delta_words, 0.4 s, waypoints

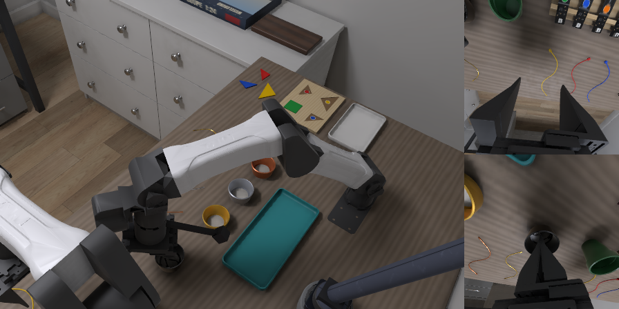R -73 781 395, -9 100 -3, 6 -2 -100, 0. L -269 681 286, 0 100 0, -60 0 -80, 75. Camera 808, 5 76 65, 100 -6 0

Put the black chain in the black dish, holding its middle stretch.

R up 1 L right 0
